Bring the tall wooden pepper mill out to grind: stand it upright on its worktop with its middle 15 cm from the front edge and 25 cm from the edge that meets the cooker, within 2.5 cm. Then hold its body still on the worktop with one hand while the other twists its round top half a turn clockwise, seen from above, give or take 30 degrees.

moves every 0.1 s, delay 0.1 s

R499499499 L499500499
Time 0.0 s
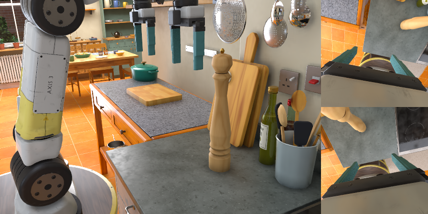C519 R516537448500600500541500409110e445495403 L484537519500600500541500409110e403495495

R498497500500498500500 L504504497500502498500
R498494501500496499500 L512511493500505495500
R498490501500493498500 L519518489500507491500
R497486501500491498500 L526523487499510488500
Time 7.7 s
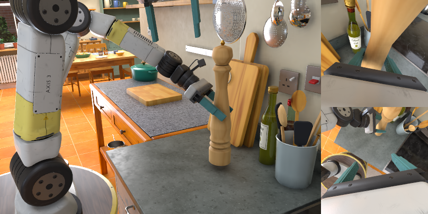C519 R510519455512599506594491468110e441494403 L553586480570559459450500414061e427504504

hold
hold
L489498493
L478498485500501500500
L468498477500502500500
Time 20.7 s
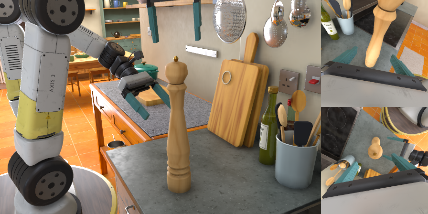C519 R510520456506600504406505534110e444494406 L497576466560560447433501426110e380493486

hold
hold
hold
hold
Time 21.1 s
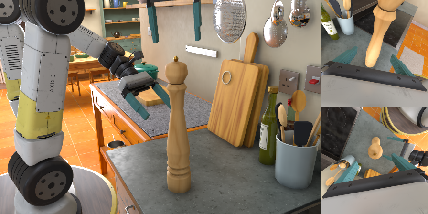C519 R510520456506600504406505534110e444494406 L497576466560560447433501426110e380493486

hold
hold
hold
hold
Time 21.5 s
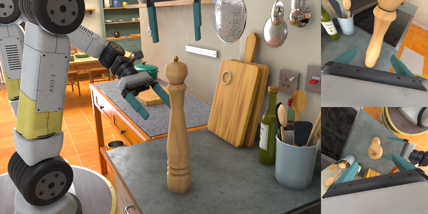C519 R510520456506600504406505534110e444494406 L497576466560560447433501426110e380493486

done
